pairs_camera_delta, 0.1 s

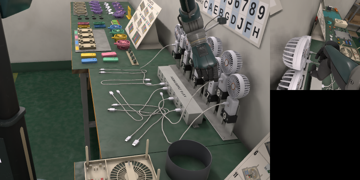R 295 -45 1010, 37 73 57, 2 61 -79, 11, tips 18 28 106, 18 66 108, 6 43 74, -10 40 66, -22 40 58. Base. Camera 1470, 4 -86 -51

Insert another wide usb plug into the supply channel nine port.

position x=-45 y=+6 z=-16 rotation rx=-1.1 ry=+6.8 rz=+5.8 grip=-1 thumb thumb_x=+0 thumb_y=-1 thumb_z=+0 middle middle_x=+0 middle_y=+0 middle_z=+0 ring ring_x=+0 ring_y=+1 ring_z=+0 little little_x=+0 little_y=+0 little_z=+1 | base forward=+0 left=+0 turn_left=+0.0
